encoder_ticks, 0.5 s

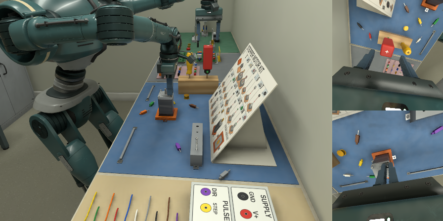R joints 97 -1 -107 92 97 -74 75, 372 80 120, -1 -2 -100, 27 -96 2, 8. L joints 100 69 -87 100 96 -101 -41, 439 375 264, 1 0 -100, -95 -30 -1, 70. Torso joints 391. Base. Camera 713 -721 516, -36 80 -48, 92 39 -5
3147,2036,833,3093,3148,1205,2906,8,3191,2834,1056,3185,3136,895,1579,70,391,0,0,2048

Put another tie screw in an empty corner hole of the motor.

3145,2034,824,3091,3146,1216,2907,22,3191,2834,1056,3185,3136,895,1579,70,391,0,0,2048
